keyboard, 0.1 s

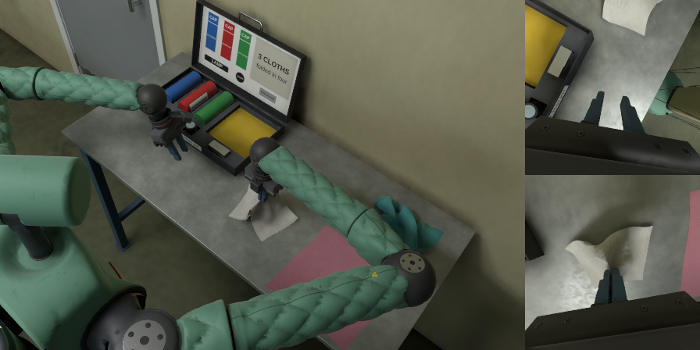R 43 1228 862, 0 100 0, 76 0 -65, 2. L -216 1183 995, 32 94 -15, -42 0 -91, 30. Base. Camera 1317, 3 79 61, 100 -3 0

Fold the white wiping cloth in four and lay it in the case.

R> d1 r12 w2
